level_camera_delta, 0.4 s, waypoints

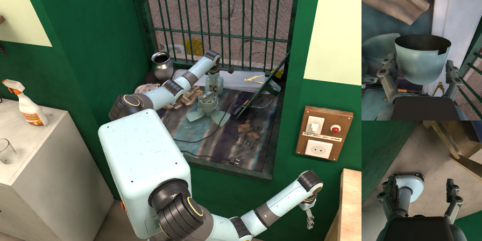R 317 1300 633, -4 100 -2, 43 0 -90, 104. L 43 1278 1427, 6 98 20, 25 -21 95, 104. Camera 1342, -9 73 67, 99 12 0

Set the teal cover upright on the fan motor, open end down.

R500500500 L501509502501500500500
